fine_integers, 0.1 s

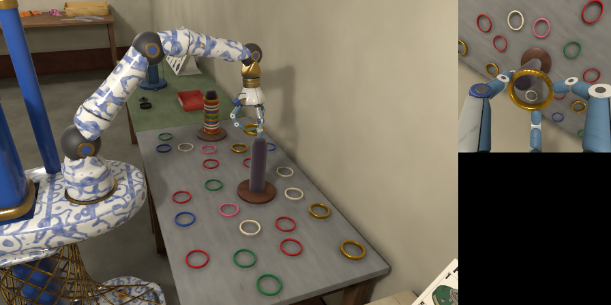R 615 22 266, 1 -17 -98, -8 98 -17, 67, tips 0 -50 152, 30 21 133, -31 21 133. Base. Camera 168 -989 837, 29 80 -52, 95 -33 2
61485,2204,26598,-1334,31239,-2725,6665,0,-4982,15168,2980,2128,13348,-3098,2119,13348,0,0,0

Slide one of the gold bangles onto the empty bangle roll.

63227,537,26707,-1329,31179,-2772,5140,0,-3434,15042,2828,1582,13256,-2801,1549,13233,-5,-4,2
